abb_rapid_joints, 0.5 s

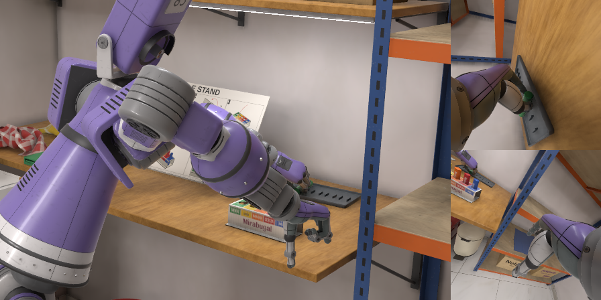R joints 60 123 -66 139 8 -6 86, 354 -352 978, 24 6 -97, 93 26 25, 61, tips 15 -5 125, 15 98 125, 6 44 74, -10 40 66. L joints 103 48 -101 83 30 -24 6, 681 256 873, 59 39 -71, -56 83 0, 7, tips 15 -31 124, 15 -62 125, 6 -44 73, -10 -40 64. Torso joints 426. Base. Camera -376 -1534 1561, 40 88 -27, 91 -41 2
T_ROB_R: MoveAbsJ [59.6,122.9,-65.8,139.3,7.9,-6.4,85.7], vmax, fine, tool0;
T_ROB_R: g_MoveTo 60.7;
T_ROB_R: Set_thumb [15.0,-4.7,124.5];
T_ROB_R: Set_index [15.0,98.1,125.4];
T_ROB_R: Set_middle [6.3,43.8,74.4];
T_ROB_R: Set_ring [-10.2,40.3,65.6];
T_ROB_L: MoveAbsJ [103.1,48.5,-101.1,82.9,29.9,-24.1,6.1], vmax, fine, tool0;
T_ROB_L: g_MoveTo 7.0;
T_ROB_L: Set_thumb [15.0,-30.8,124.3];
T_ROB_L: Set_index [15.3,-61.8,125.4];
T_ROB_L: Set_middle [6.2,-43.9,72.7];
T_ROB_L: Set_ring [-9.9,-40.1,64.3];
Set_torso [426.1];
Set_base [0.0,0.0,0.0];

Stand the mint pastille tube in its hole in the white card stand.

T_ROB_R: MoveAbsJ [59.7,123.0,-65.9,139.4,7.9,-6.4,85.7], vmax, fine, tool0;
T_ROB_R: g_MoveTo 60.9;
T_ROB_R: Set_thumb [15.1,-4.8,124.5];
T_ROB_R: Set_index [15.1,97.9,125.4];
T_ROB_R: Set_middle [6.3,43.9,73.8];
T_ROB_R: Set_ring [-10.2,40.2,65.2];
T_ROB_L: MoveAbsJ [104.4,49.6,-101.0,85.7,30.7,-26.0,5.7], vmax, fine, tool0;
T_ROB_L: g_MoveTo 0.0;
T_ROB_L: Set_thumb [16.9,-46.2,119.0];
T_ROB_L: Set_index [18.4,-46.5,120.2];
T_ROB_L: Set_middle [6.3,-44.1,67.0];
T_ROB_L: Set_ring [-9.8,-40.1,58.5];
Set_base [-0.1,0.1,0.0];
